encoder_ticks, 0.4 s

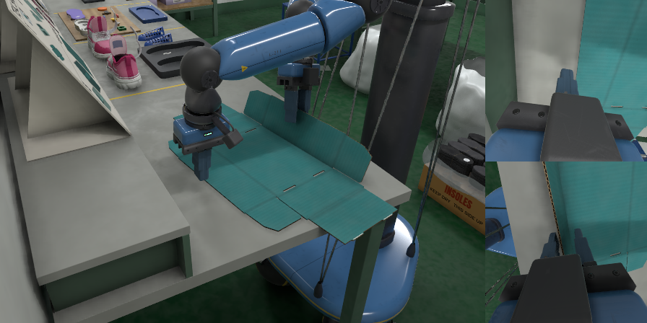R joints -47 -15 107 1 -71 -49, 306 37 65, 22 28 -94, 97 7 25, 30. L joints -12 30 49 6 -78 -83, 593 87 50, 1 -10 -99, -100 7 -1, 0. Torso joints 815. Base. Camera 931 723 558, -47 -68 -56, -83 56 0
1510,1876,3268,2065,1235,1492,30,1915,2394,2610,2114,1157,1101,0,815,0,0,2048

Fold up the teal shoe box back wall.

1495,1865,3326,2059,1189,1509,30,1914,2394,2612,2114,1157,1102,0,815,0,0,2048
